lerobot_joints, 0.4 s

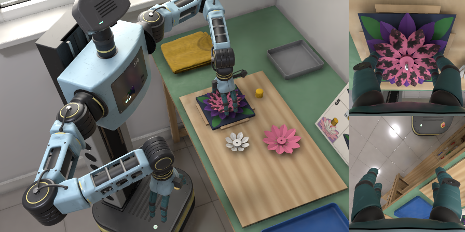R joints 99 76 -87 124 -81 98 139, 382 -285 197, 0 0 -100, 0 100 0, 112, tips 19 -66 131, 19 66 131, -19 66 131, -19 -66 131. L joints 80 74 -96 133 -103 80 15, 347 247 55, 0 0 -100, 71 -70 0, 106, tips 19 61 132, 19 -62 132, -19 -62 132, -19 62 132. Torso joints 645. Base. Camera 756 -761 1250, -36 55 -76, 89 44 -10
{"right_j1.pos": 99.0, "right_j2.pos": 75.8, "right_j3.pos": -86.9, "right_j4.pos": 124.5, "right_j5.pos": -81.4, "right_j6.pos": 98.4, "right_j7.pos": 139.4, "right_grip.pos": 100, "right_thumb_x.pos": 18.6, "right_thumb_y.pos": -65.8, "right_thumb_z.pos": 131.2, "right_index_x.pos": 18.6, "right_index_y.pos": 65.7, "right_index_z.pos": 131.2, "right_middle_x.pos": -18.6, "right_middle_y.pos": 65.7, "right_middle_z.pos": 131.2, "right_ring_x.pos": -18.6, "right_ring_y.pos": -65.7, "right_ring_z.pos": 131.2, "left_j1.pos": 79.9, "left_j2.pos": 74.1, "left_j3.pos": -95.9, "left_j4.pos": 132.6, "left_j5.pos": -102.6, "left_j6.pos": 80.4, "left_j7.pos": 14.8, "left_grip.pos": 95, "left_thumb_x.pos": 18.6, "left_thumb_y.pos": 60.6, "left_thumb_z.pos": 131.7, "left_index_x.pos": 18.6, "left_index_y.pos": -61.7, "left_index_z.pos": 131.9, "left_middle_x.pos": -18.6, "left_middle_y.pos": -61.7, "left_middle_z.pos": 132.1, "left_ring_x.pos": -18.6, "left_ring_y.pos": 61.7, "left_ring_z.pos": 131.9, "t1.pos": 644.9, "forward.pos": 0.0, "left.pos": 0.0, "turn_left.pos": 0.0}

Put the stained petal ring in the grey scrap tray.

{"right_j1.pos": 99.0, "right_j2.pos": 75.8, "right_j3.pos": -86.9, "right_j4.pos": 124.5, "right_j5.pos": -81.4, "right_j6.pos": 98.4, "right_j7.pos": 139.4, "right_grip.pos": 100, "right_thumb_x.pos": 18.6, "right_thumb_y.pos": -65.8, "right_thumb_z.pos": 131.2, "right_index_x.pos": 18.6, "right_index_y.pos": 65.7, "right_index_z.pos": 131.2, "right_middle_x.pos": -18.6, "right_middle_y.pos": 65.7, "right_middle_z.pos": 131.2, "right_ring_x.pos": -18.6, "right_ring_y.pos": -65.7, "right_ring_z.pos": 131.2, "left_j1.pos": 79.9, "left_j2.pos": 74.1, "left_j3.pos": -95.9, "left_j4.pos": 132.6, "left_j5.pos": -102.6, "left_j6.pos": 80.4, "left_j7.pos": 14.8, "left_grip.pos": 78, "left_thumb_x.pos": 18.7, "left_thumb_y.pos": 56.2, "left_thumb_z.pos": 131.5, "left_index_x.pos": 18.6, "left_index_y.pos": -56.6, "left_index_z.pos": 131.4, "left_middle_x.pos": -18.6, "left_middle_y.pos": -56.4, "left_middle_z.pos": 131.5, "left_ring_x.pos": -18.6, "left_ring_y.pos": 56.0, "left_ring_z.pos": 131.5, "t1.pos": 644.9, "forward.pos": 0.3, "left.pos": 0.0, "turn_left.pos": 0.0}
